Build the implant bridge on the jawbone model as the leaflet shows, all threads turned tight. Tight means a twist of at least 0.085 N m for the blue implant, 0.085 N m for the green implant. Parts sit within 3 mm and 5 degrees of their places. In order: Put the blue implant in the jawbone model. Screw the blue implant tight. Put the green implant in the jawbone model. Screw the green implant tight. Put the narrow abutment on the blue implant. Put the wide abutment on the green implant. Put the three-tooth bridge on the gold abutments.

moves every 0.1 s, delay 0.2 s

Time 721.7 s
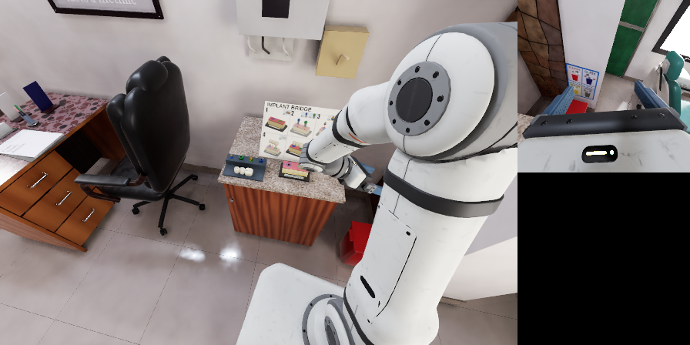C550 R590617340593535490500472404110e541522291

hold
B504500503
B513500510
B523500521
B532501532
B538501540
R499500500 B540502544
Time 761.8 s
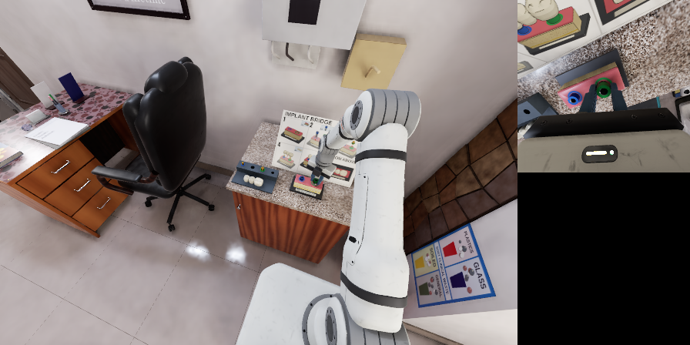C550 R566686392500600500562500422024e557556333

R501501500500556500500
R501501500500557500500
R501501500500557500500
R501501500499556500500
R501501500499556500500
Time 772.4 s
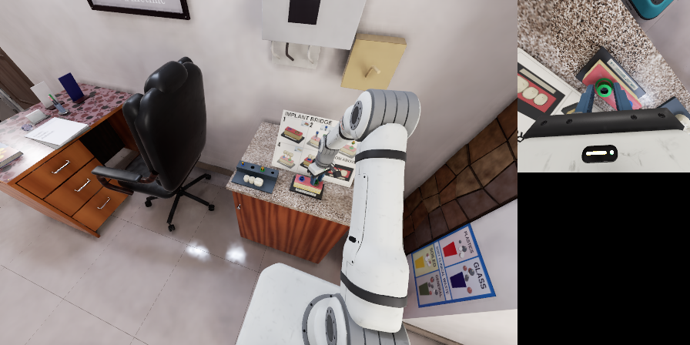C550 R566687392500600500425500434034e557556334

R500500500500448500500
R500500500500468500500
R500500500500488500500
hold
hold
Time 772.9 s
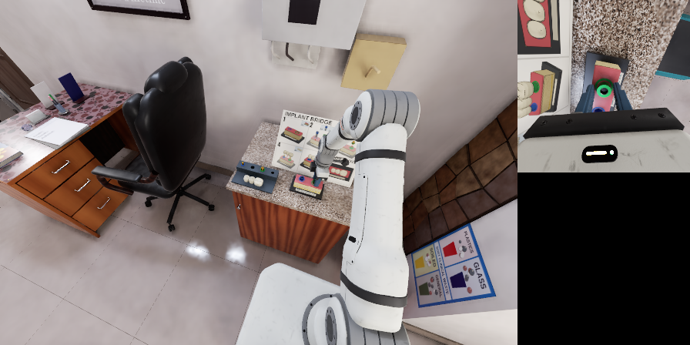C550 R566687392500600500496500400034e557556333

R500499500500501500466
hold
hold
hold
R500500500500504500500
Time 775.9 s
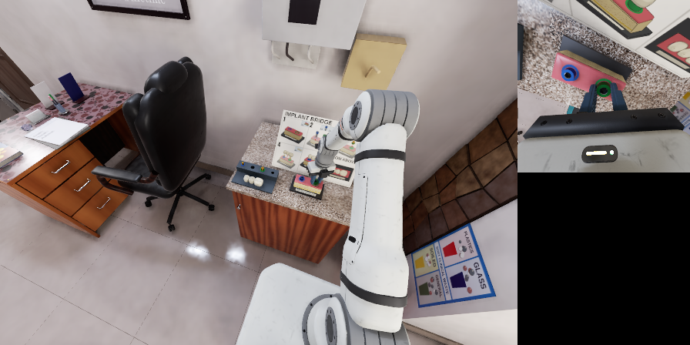C550 R566687392500600501599500511026e557557334

R499500500500496500500
R500500500500476500500
R500500500500456500500
R500500500500446500500
R500499500500444500500
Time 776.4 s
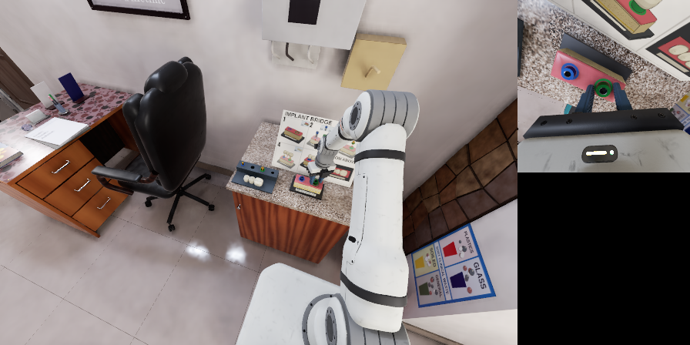C550 R566688392500600500592500539034e557557334

R500500500500444501500
R500500499500444501500
R500500499500444500500
R500499500501444500500
R500499500500445500500
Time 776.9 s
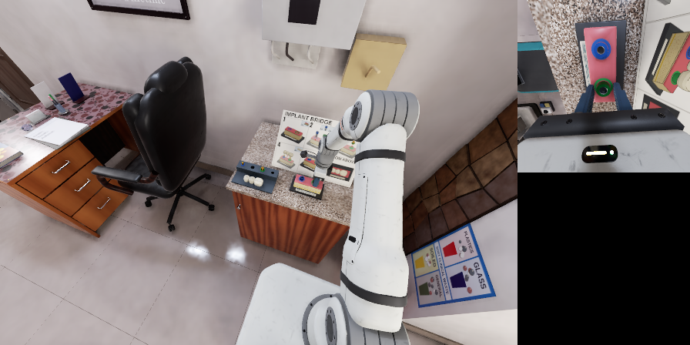C550 R566688392500600500512500599034e557557334

R500500500500445500500
R500500500500444500500
R500500500500444500500
R500500500500444500500
R500500500500444500500
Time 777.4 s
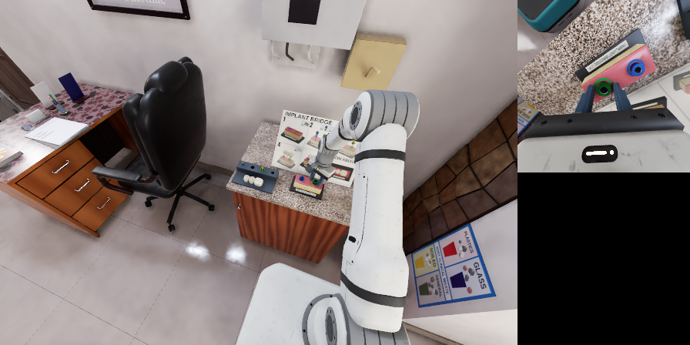C550 R566687392500600500427500568034e557557334

R500500500500444500500
R500499499500444500500
R500499499500445500500
R500500500500445500500
R500500500500444500500
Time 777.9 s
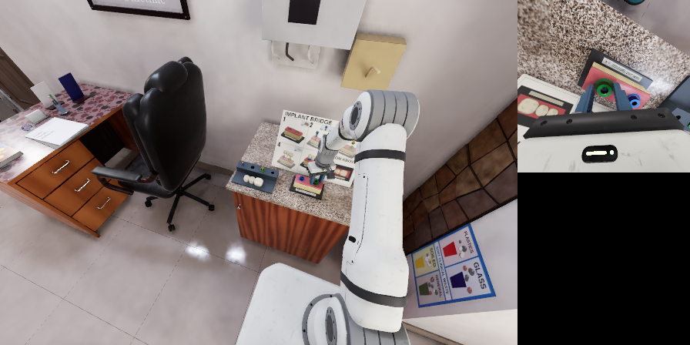C550 R566687392500600500408500461034e557557334

R500500500500444500500
R500499500500444500500
R500500500500444500500
R500500500501444500500
R500500500501448501500
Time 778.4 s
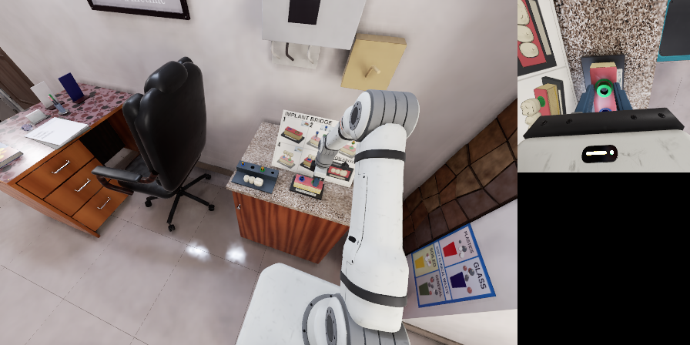C550 R566687392500600500488500401034e557557334

R500499500500468500500
R500500500500489500500
R499500500500498500500
R500500499500500500466
hold
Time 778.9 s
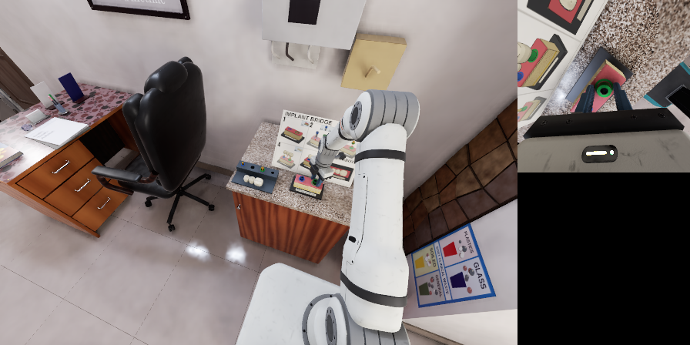C550 R566687392500600500537500407034e557557334

hold
hold
R500499500500504500500
R500500500500523500500
R500500500500544500500
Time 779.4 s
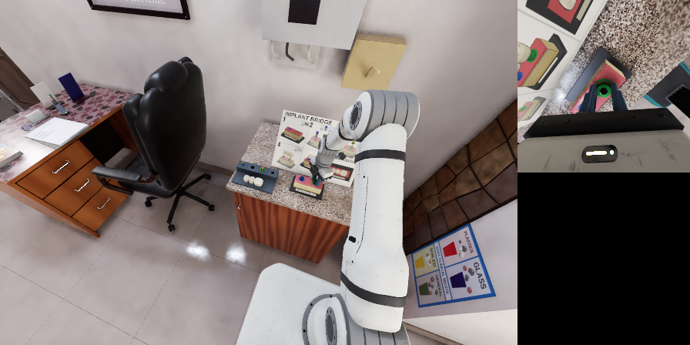C550 R566688392500600500536500407024e557557334

R500500500500554500500
R500500500500556500500
R500500500500556500500
R500500500500556500500
R500500500499555500500
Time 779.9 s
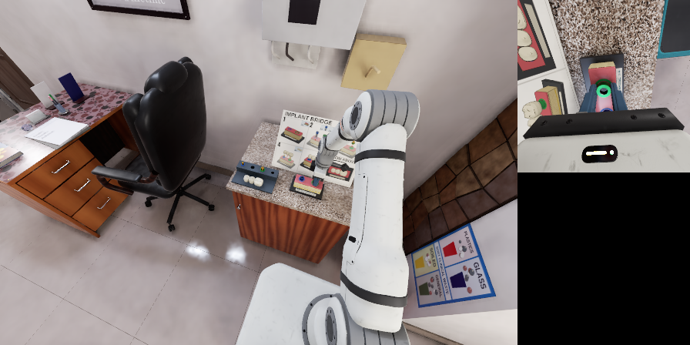C550 R566688392500600500453500411024e557557334

R500500501499555500500
R500500501500556500500
R500499501500556500500
R501499501500556500500
R501499501500556500500
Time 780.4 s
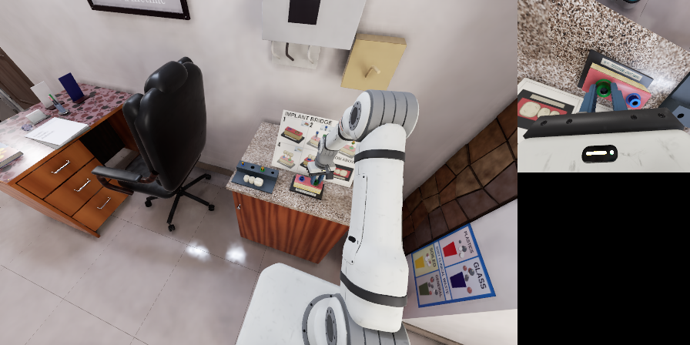C550 R565688392500600500400500496024e557557334

R501499501500556500500
R501499501500556500500
R501499501500556500500
R501499501500556500500
R501499500500556500500
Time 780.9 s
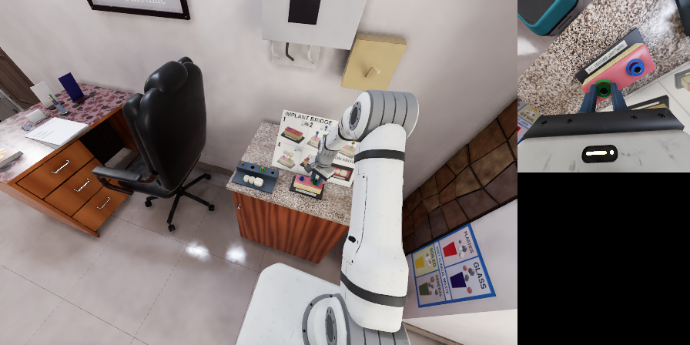C550 R565688392500600500446500584024e557557334

R501499500500556500500
R501499500500556500500
R501499500500556500500
R501499500499556500500
R501499500499557500500
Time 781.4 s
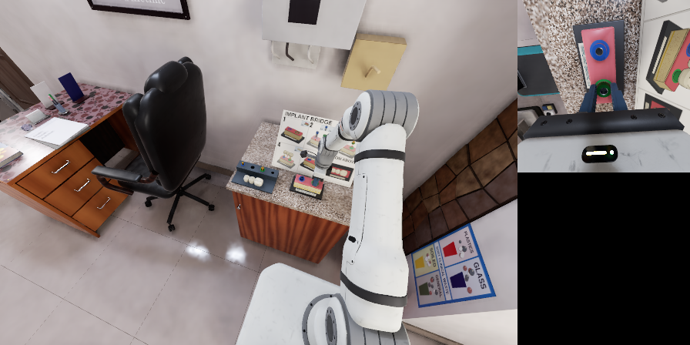C550 R565688392500600500546500589025e557557334

R501500500500557500500
R500500500500553499500
R500500501500534499500
R501500501500513500500
hold
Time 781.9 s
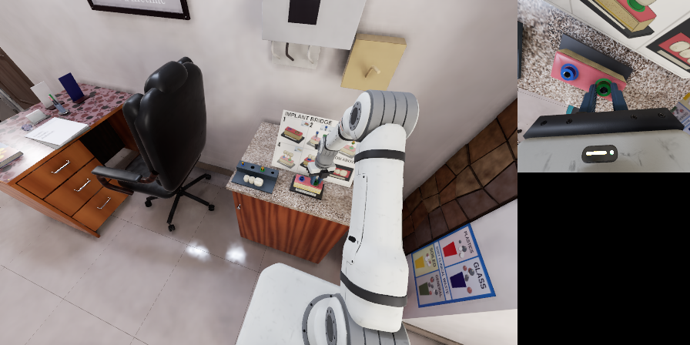C550 R565688392500600500599500512024e557557334

hold
R501500500500501500510
hold
hold
hold
hold
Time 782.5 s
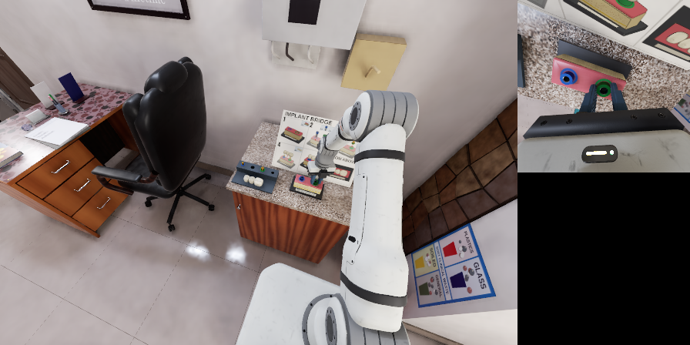C550 R566688392500600500600500506033e557557334

hold
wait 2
R500493500500499500495
R498486500
R489484503501499500500
R477486508502498500500
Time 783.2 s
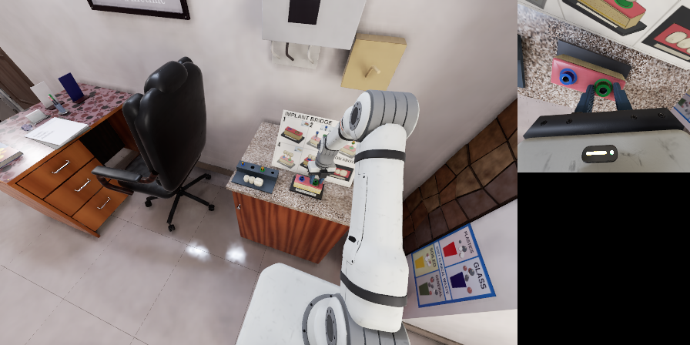C551 R566686392500600500600500507031e557555333

R462490514503495500500
R450495519504493500500
R444498522505492500500
R442499522505491500500
R441500521506490501500
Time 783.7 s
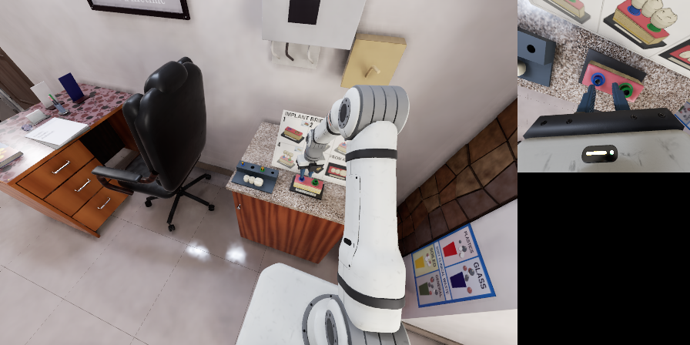C550 R547681399500600505599499515029e545554333

R441500522506490501500
R442500522506490502500
R442500522506490502500
R442499522506490503500
R441500522505490503500
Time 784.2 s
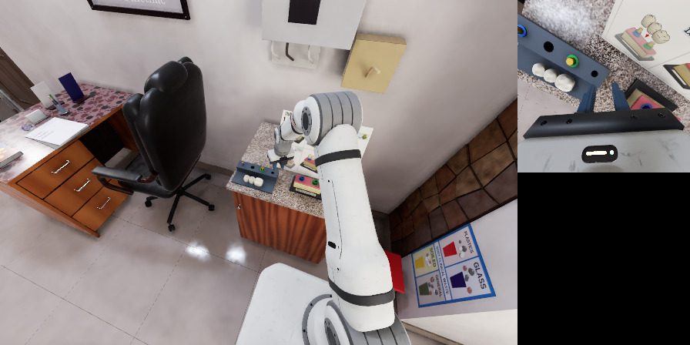C550 R515681411497599515594498533029e528560335

R443500521505491503500
R447501520505491504500
R456502517505491504500
R466503513504492503500
R478505509503495503500
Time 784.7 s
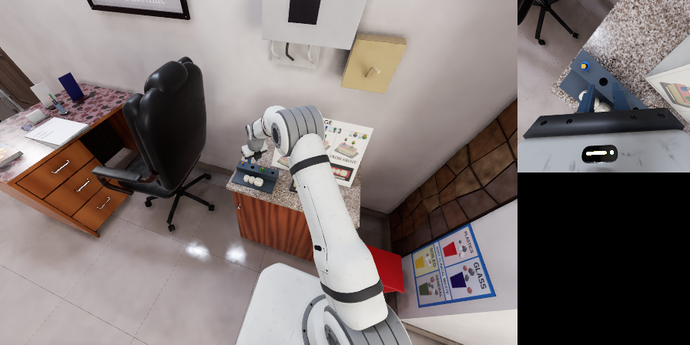C550 R488681421489597522588499547029e518569337

R489506505502497502500
R497504501
hold
R500499500
hold
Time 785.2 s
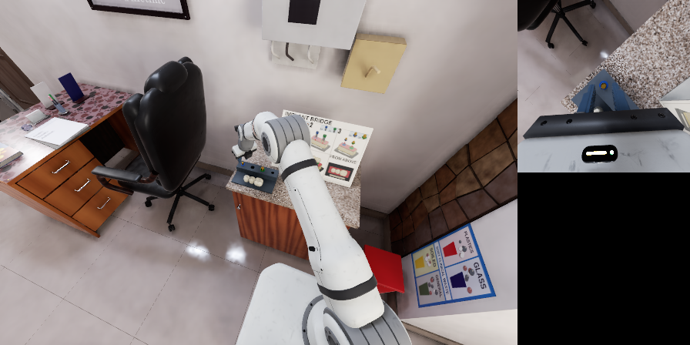C550 R477683425484595525583500555029e513574339

R500501500
R500505500
R500509500
R500514500
R500516499
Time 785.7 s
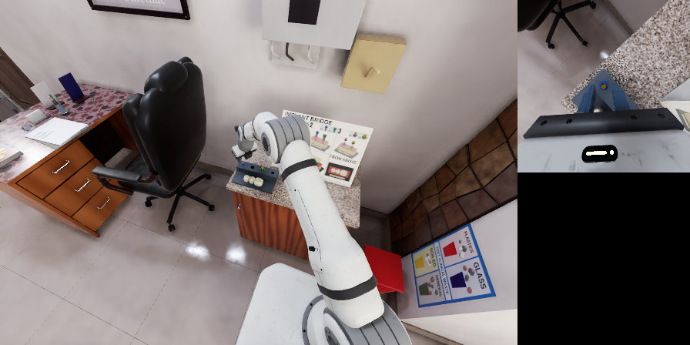C550 R477685426484595525584500555029e513576340

R500513499
R500508500
hold
hold
R500499500500499500471
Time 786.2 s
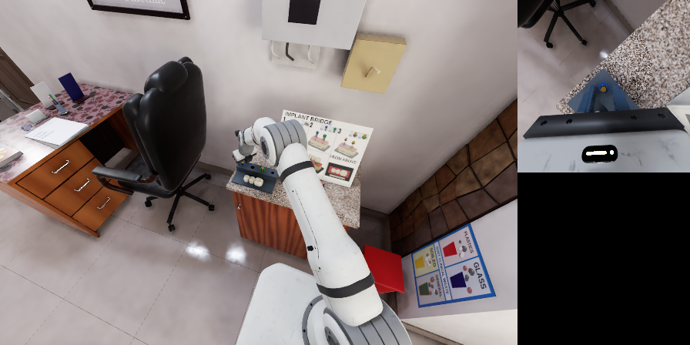C550 R477691425484595525584500555029e513579341

hold
hold
hold
hold
hold
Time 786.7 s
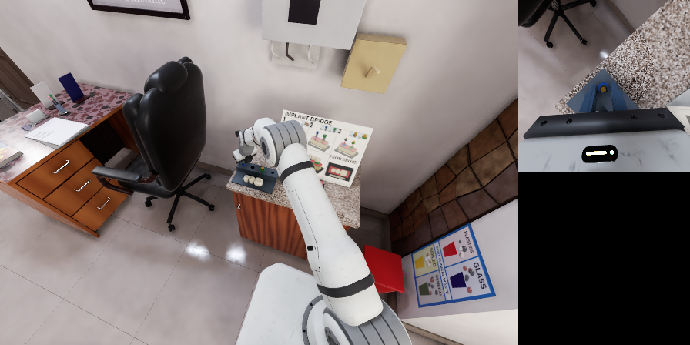C550 R477691425483595525583500556019e513580341

hold
hold
R500493500
R501484499500501500500
R507473497500502500500
R515468494500503500500
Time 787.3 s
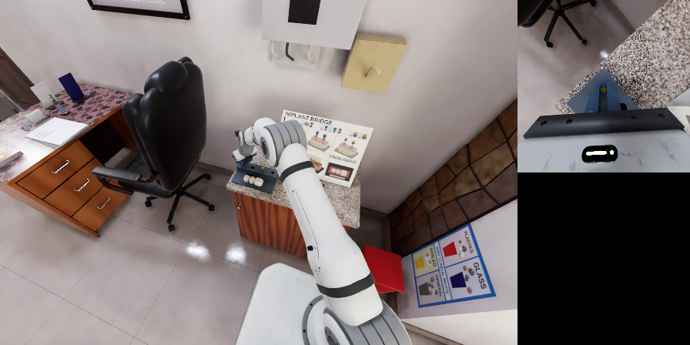C551 R477689425483595525583500556010e513577340

R531472489500505500500
R546482483500507500500
R555492480499508500500
R558497478499509500500
R558500478500509500500
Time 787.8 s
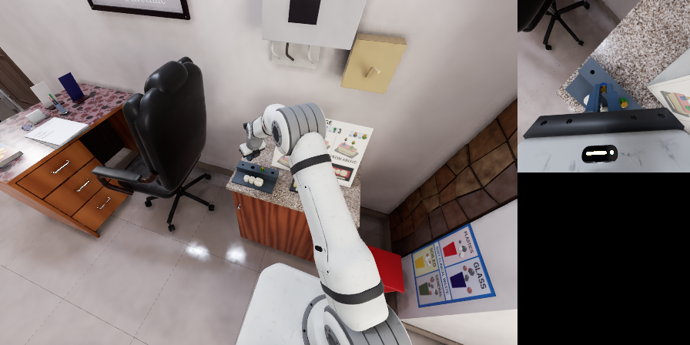C550 R492676420485595527588500548010e523561334

R558500478500508500500
R559500478499508499500
R559500478499509499500
R556500478500509500500
R553501480500508500500
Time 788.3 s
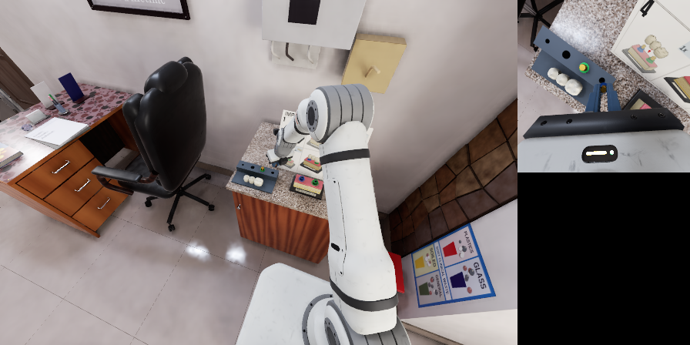C550 R524676408490595529594500533010e539550329

R545502483500508499500
R535504487500507499500
R522505491500505500500
R512505495499503500500
R505503498
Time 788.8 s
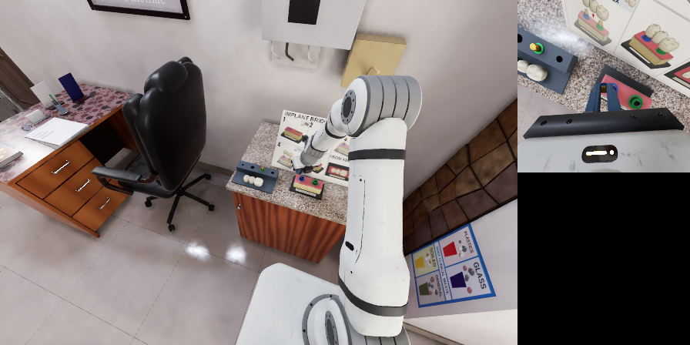C550 R548678399494595530598500519010e550547327

hold
R500500500
R500500500
hold
R500502500
R500504500
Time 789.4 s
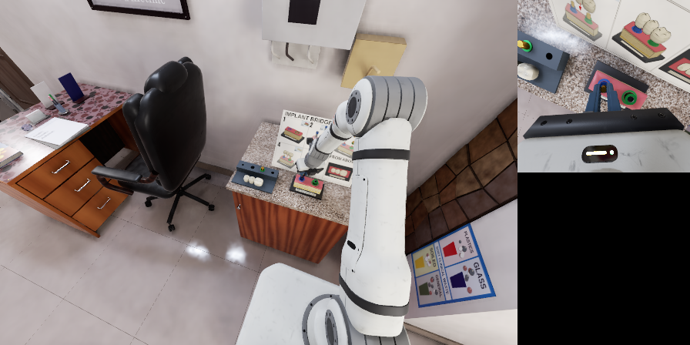C550 R550679398494595529598500517010e550547327

R500506500
R500506500
R500507500
R500507500
R500509500
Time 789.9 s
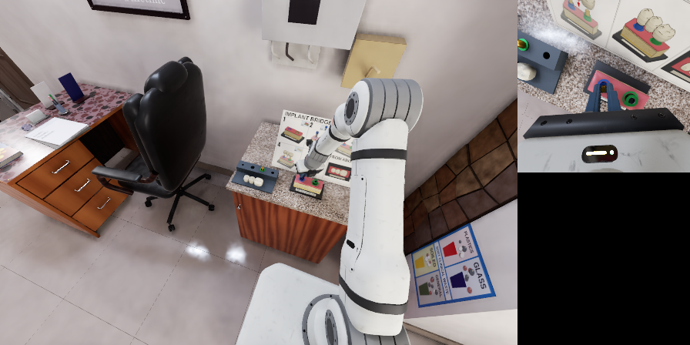C550 R550681398494595530598500517010e550549329

R500510500
R500511500
hold
hold
R500501500500500500512
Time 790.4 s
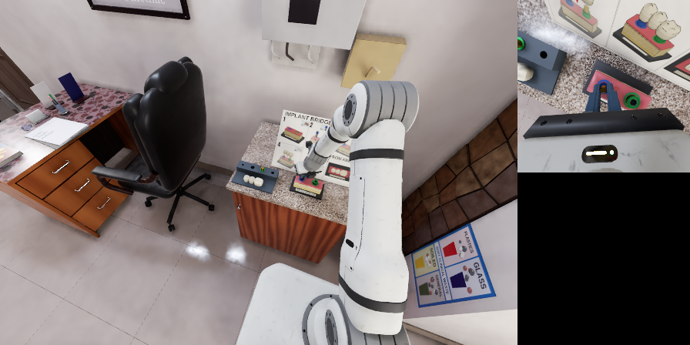C550 R550684398494595530598500517010e550550330

hold
hold
hold
hold
hold
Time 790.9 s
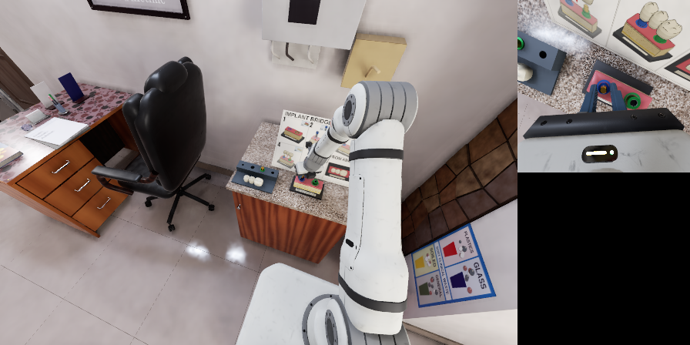C550 R550684398494595530598500517022e550550330

R500500500
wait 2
R500493500500500500511
R498486501
R489482504500499500500
R478484508500497500500
R462489514499495500500
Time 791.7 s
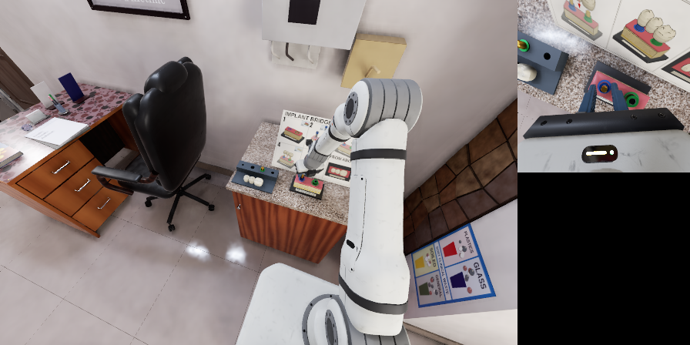C550 R548679399494595530598501518033e549548328

R450494519499494500500
R444498522499493499500
R443499522499493499500
R445502521499493500500
R448505520500493501500
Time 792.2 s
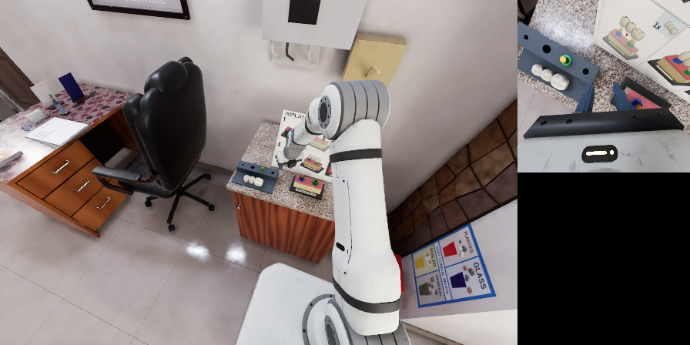C550 R523676409492596527596500529033e535552330

R458510516500493500500
R470514511499493500500
R484515506499495500500
R494512502500497500500
R499506500
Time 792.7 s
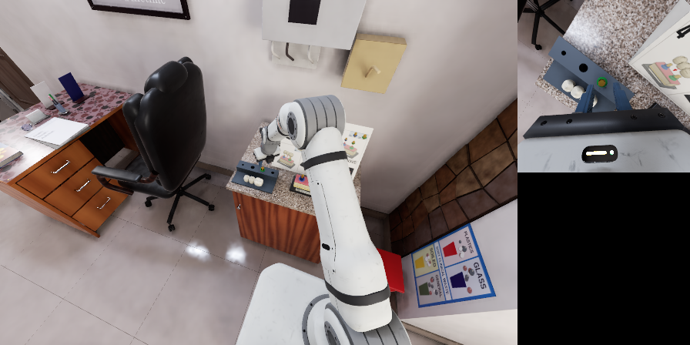C550 R503681416490596524592500540033e526560335

hold
hold
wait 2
R501504500
R501509500
R500514500500499501500
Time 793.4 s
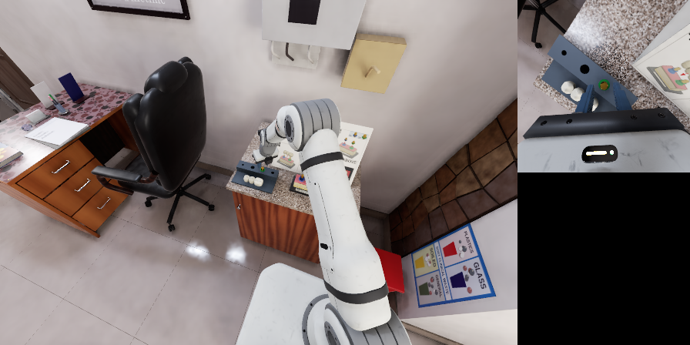C550 R503684416489596524591500541033e525563337

R500516500
R500514499500500500500
R500508499
R500503499
hold
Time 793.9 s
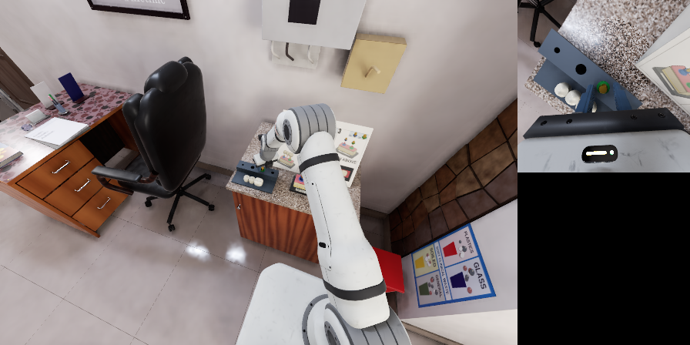C550 R503691416489596524591500542033e525568339

R500500500500500500466
hold
hold
hold
hold
hold
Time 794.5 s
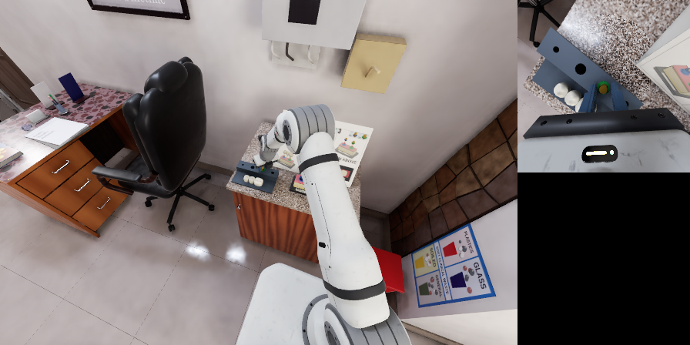C550 R503691416489596524591500542021e525568339

hold
hold
R500493500
R501485500
R504472498500501500500
R508462497500503500500
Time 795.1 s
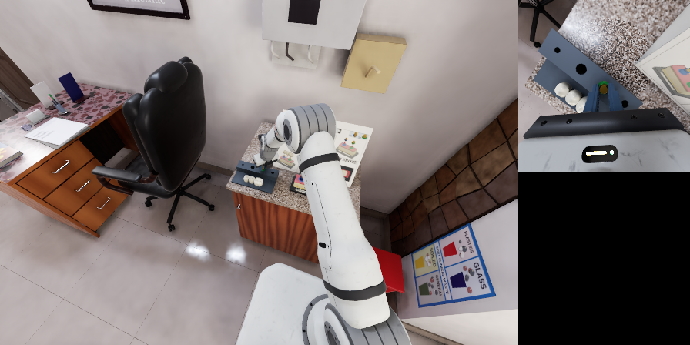C550 R503688416489596524591500542015e525566338

R520462492500505500500
R534470486500507500500
R546483483500508500500
R553493480499508500500
R555498479499508500500
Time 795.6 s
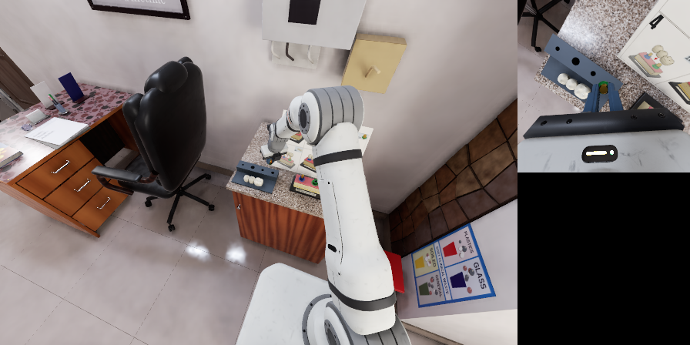C550 R514672412490596526594500534015e530554331

R556499479500508499500
R555500478500508499500
R555501478500509500500
R553502480500509500500
R548505482499508499500
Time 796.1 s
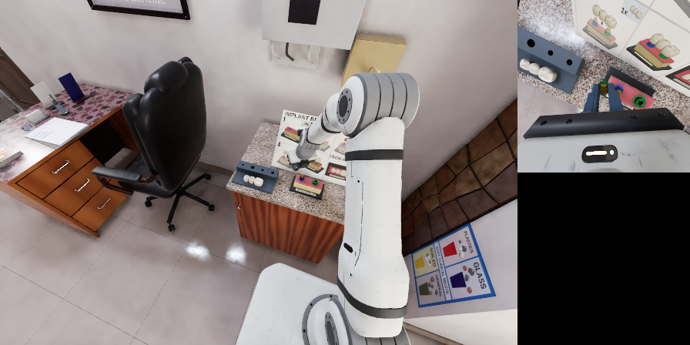C550 R544672401494596527598500519015e545545325

R538510486499507499500
R527514489500507500500
R515514494500505500500
R506511497500503500500
hold
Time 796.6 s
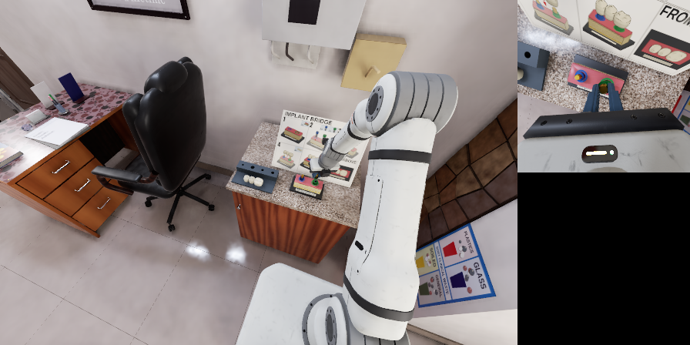C550 R565677393498596527600501505015e557545324

R500502500
R500500500
hold
hold
R500501499
R500503499
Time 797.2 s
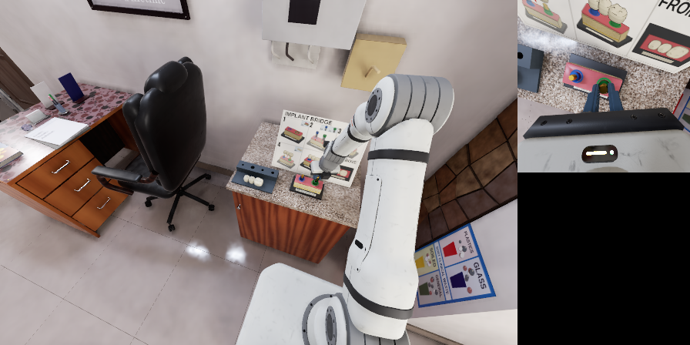C550 R566679392498596527600501503015e558546325

R500506500
R500507500
R500508500
R500507500
R500509500
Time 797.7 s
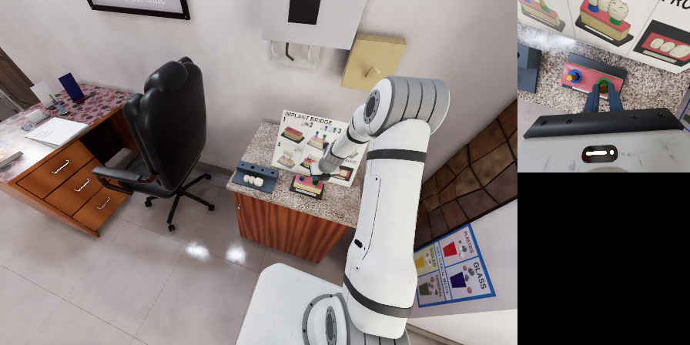C550 R566681393498596527600501503015e558547326

R500511500
hold
hold
hold
R500502500500500499512
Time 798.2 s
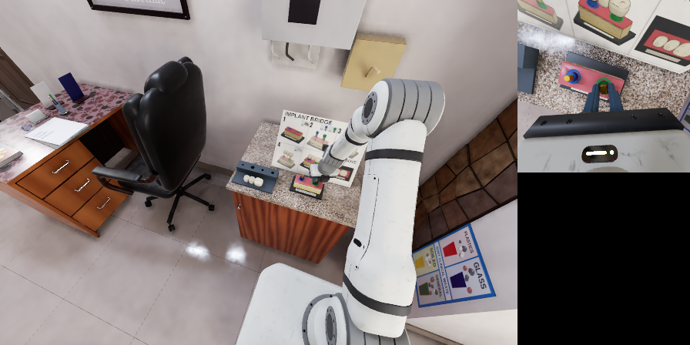C550 R565684392498596527600501503015e558549327

hold
hold
hold
R500499500
hold
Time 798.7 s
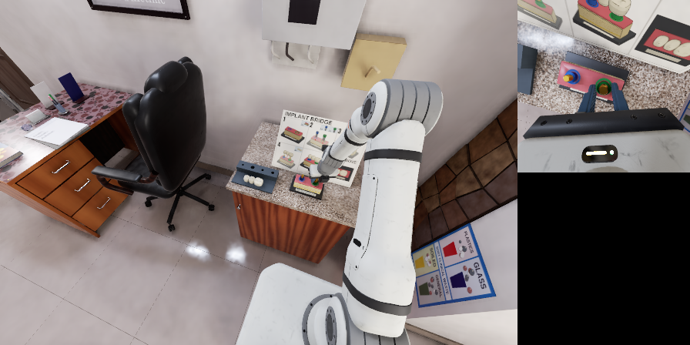C551 R565684392499596527600500503027e558549327

hold
hold
R500492500500495499540
R498486500500488497540
R489483501500477493540
R476484503500466489540
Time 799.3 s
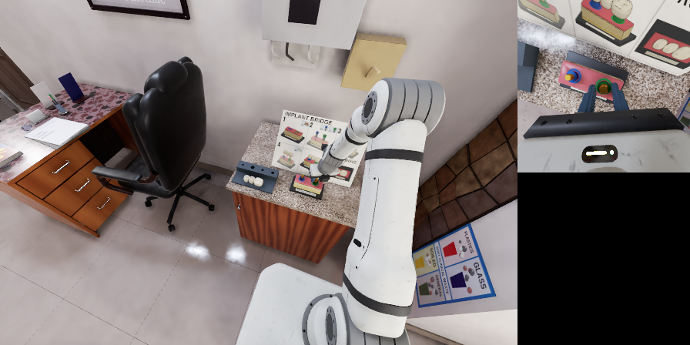C550 R565681392499596527599498512037e558547326

R459488507500458486540
R447493509500453485540
R440498509500450484540
R438500509499450484537
R438500510499450484500
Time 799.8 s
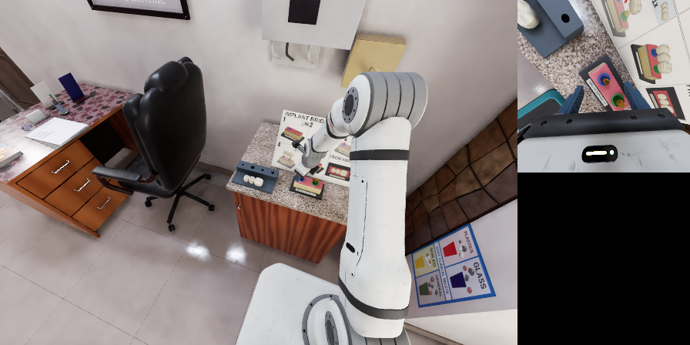C550 R543676396503596528558476578082e543545325

R438500510498450484500
R439500509498451484500
R439501509497451484500
R442506509496450484500
R448514508496451484500
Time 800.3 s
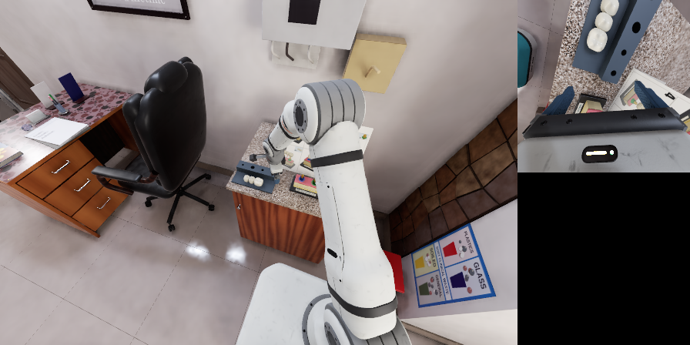C550 R512676401506596528473475593110e527548326

R463522506497456486500
R478525503497462488500
R490521501497472492500
R497514500498483495500
R499506500500493498500
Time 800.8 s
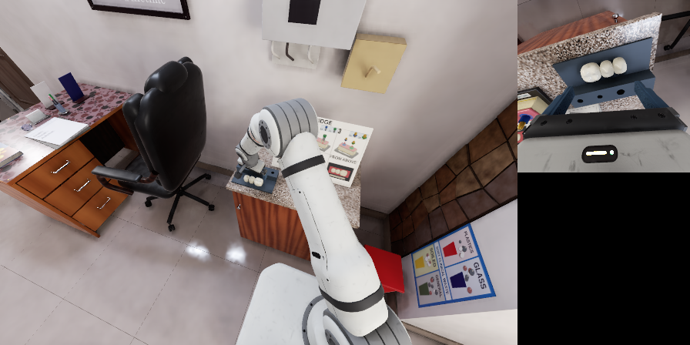C550 R491687404510596528408498539110e511561331

R500502500500498499500
R500500500500500500500
hold
R500500500
R500506500
R500512501
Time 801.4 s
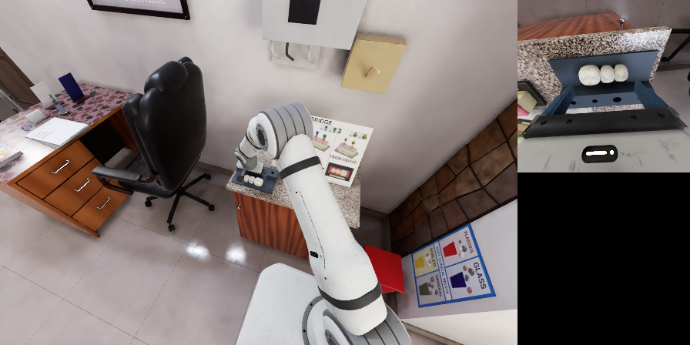C550 R491689404510596528406500533110e510563331

R500518501
R500521500
R500518499
R500511500
R500504500
